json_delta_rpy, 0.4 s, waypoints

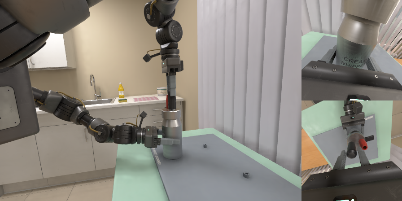R 524 -287 278, 0 0 -100, 80 60 0, 36. L 545 -282 91, 55 -83 -12, -84 -55 0, 79. Base. Camera 12 -521 339, 83 53 -16, 53 -84 -6

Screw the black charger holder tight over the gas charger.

{"right": {"position": {"x": 0.2, "y": -0.8, "z": -0.8}, "rotation": {"roll": -0.1, "pitch": 0.0, "yaw": 10.2}, "grip": 0.00}, "left": {"position": {"x": 0.3, "y": 0.0, "z": -0.2}, "rotation": {"roll": 0.1, "pitch": 0.2, "yaw": 0.1}, "grip": 0.63}, "base": {"forward": -0.1, "left": 0.0, "turn_left": 0.0}}
